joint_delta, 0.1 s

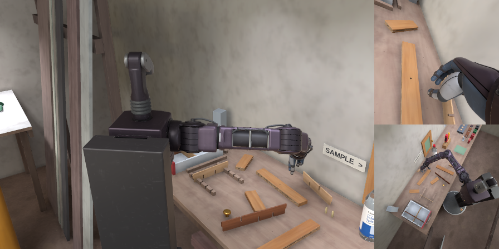R joints 73 87 -102 76 110 -29 -18, 416 -535 969, -5 5 -100, 100 -6 -6, 16, tips 12 25 104, 19 54 106, 6 53 105, -8 34 55, -18 32 50. Torso joints 782. Base. Camera -938 -357 1796, 89 19 -41, 18 -98 -5

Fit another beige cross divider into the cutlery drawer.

R499490496485438522630501t500500500i500500500m499500500r500500499l500500500
